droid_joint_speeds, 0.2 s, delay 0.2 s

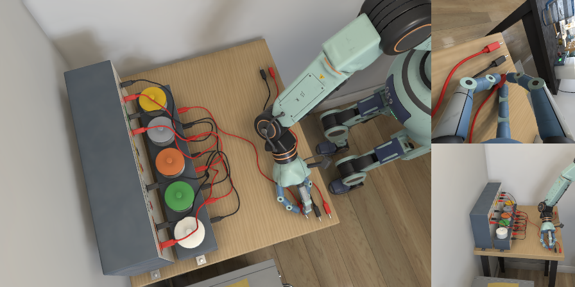R joints -8 40 101 -117 -57 95, 427 256 18, -17 75 -64, 77 51 39, 14, tips 0 -14 146, 13 8 147, -13 9 147. Torso joints 229. Camera 668 385 1026, -6 -33 -94, -97 22 -2

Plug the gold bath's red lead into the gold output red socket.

[0.00, 0.00, 0.00, 0.00, 0.00, 0.00, 1.00, 0.000, 0.008, -0.004, -0.007, -0.003, -0.004, 0.012, -0.009, -0.010, 0.000]
